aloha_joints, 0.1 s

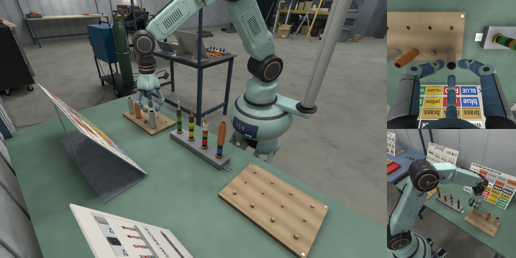R joints 27 24 95 5 53 -90, 450 -227 117, 1 0 -100, 49 87 0, 33, tips 0 -25 146, 21 12 147, -21 12 147. Torso joints 251. Base. Camera 833 404 496, -59 -58 -56, -71 70 2
[0.463, 0.412, 1.652, 0.089, 0.930, -1.570, 0.23, 0.000, -0.025, 0.146, 0.021, 0.012, 0.147, -0.021, 0.012, 0.147, 0.251, 0.000, 0.000, 0.000]

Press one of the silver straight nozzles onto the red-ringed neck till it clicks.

[0.461, 0.436, 1.665, 0.091, 0.893, -1.571, 0.23, 0.000, -0.024, 0.146, 0.021, 0.012, 0.147, -0.021, 0.012, 0.146, 0.251, 0.000, 0.000, 0.000]
